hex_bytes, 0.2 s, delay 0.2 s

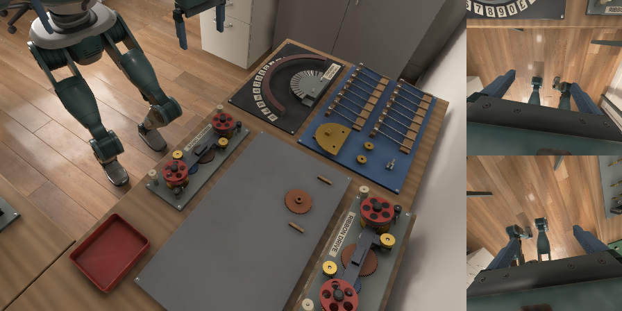R -428 345 531, 0 100 0, -74 0 -67, 110. L -71 427 686, 0 100 0, -74 0 -67, 110. Base. Camera 550, 2 81 58, 100 -2 0

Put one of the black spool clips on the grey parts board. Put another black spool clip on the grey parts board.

8008008008008008000008008008008008008000009D573E849
